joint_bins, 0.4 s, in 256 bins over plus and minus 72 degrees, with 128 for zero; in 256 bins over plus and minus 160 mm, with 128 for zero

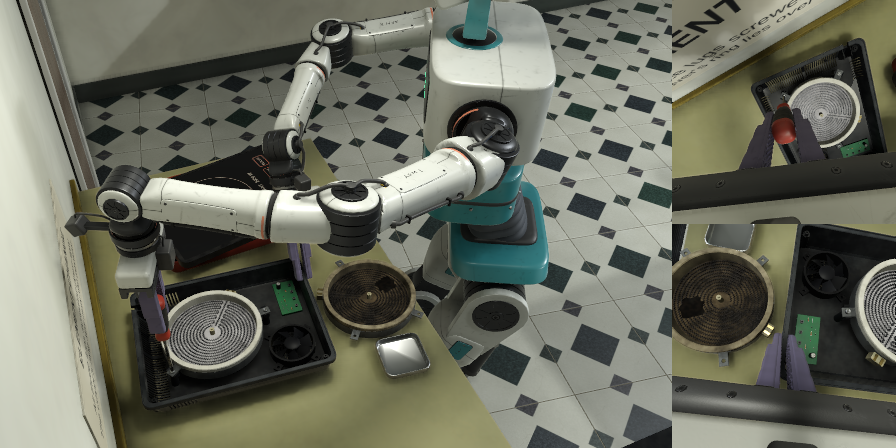R joints 84 -9 -103 72 -72 52 -42, 358 228 56, -21 45 -87, 91 42 1, 8. L joints 105 52 -105 55 -81 93 12, 548 486 199, 0 0 -100, 18 -98 0, 27. Torso joints 363. Base. Camera 183 1137 1035, 9 -73 -68, -99 -12 0

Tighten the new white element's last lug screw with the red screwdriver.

128 128 128 128 128 128 128 12 128 127 128 126 128 128 52 0 128 128 128 128
